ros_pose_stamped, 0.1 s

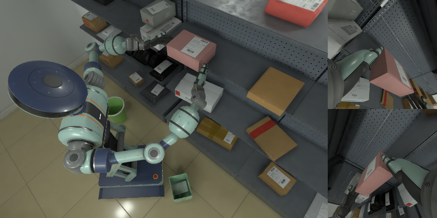R 608 233 1288, -55 83 -12, 83 52 -17, 30, tips 55 104 75, 27 143 97, 4 154 102, -18 145 97. L 479 444 1292, 83 -55 -13, -53 -84 16, 29, tips 55 -104 74, 27 -143 97, 4 -154 102, -17 -145 97. Camera 527 -483 2091, -8 52 -85, 99 -3 -10
right_pose: {position: {x: 0.6079, y: 0.2327, z: 1.2877}, orientation: {x: -0.409, y: -0.627, z: -0.265, w: 0.608}}
right_gripper: {position: 0.0295}
right_thumb: {thumb_x: 0.0551, thumb_y: 0.1040, thumb_z: 0.0746}
right_index: {index_x: 0.0265, index_y: 0.1434, index_z: 0.0970}
right_middle: {middle_x: 0.0041, middle_y: 0.1536, middle_z: 0.1019}
right_ring: {ring_x: -0.0176, ring_y: 0.1450, ring_z: 0.0971}
left_pose: {position: {x: 0.4785, y: 0.4443, z: 1.2915}, orientation: {x: 0.735, y: -0.160, z: 0.614, w: 0.239}}
left_gripper: {position: 0.0295}
left_thumb: {thumb_x: 0.0549, thumb_y: -0.1040, thumb_z: 0.0741}
left_index: {index_x: 0.0267, index_y: -0.1433, index_z: 0.0971}
left_middle: {middle_x: 0.0044, middle_y: -0.1537, middle_z: 0.1016}
left_ring: {ring_x: -0.0175, ring_y: -0.1449, ring_z: 0.0972}

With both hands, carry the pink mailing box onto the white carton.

right_pose: {position: {x: 0.6083, y: 0.2353, z: 1.2894}, orientation: {x: -0.409, y: -0.622, z: -0.264, w: 0.613}}
right_gripper: {position: 0.0292}
right_thumb: {thumb_x: 0.0561, thumb_y: 0.1040, thumb_z: 0.0746}
right_index: {index_x: 0.0263, index_y: 0.1427, index_z: 0.0975}
right_middle: {middle_x: 0.0042, middle_y: 0.1530, middle_z: 0.1021}
right_ring: {ring_x: -0.0180, ring_y: 0.1453, ring_z: 0.0973}
left_pose: {position: {x: 0.4828, y: 0.4444, z: 1.2905}, orientation: {x: 0.733, y: -0.143, z: 0.619, w: 0.243}}
left_gripper: {position: 0.0296}
left_thumb: {thumb_x: 0.0550, thumb_y: -0.1040, thumb_z: 0.0741}
left_index: {index_x: 0.0266, index_y: -0.1432, index_z: 0.0973}
left_middle: {middle_x: 0.0045, middle_y: -0.1534, middle_z: 0.1014}
left_ring: {ring_x: -0.0174, ring_y: -0.1449, ring_z: 0.0971}
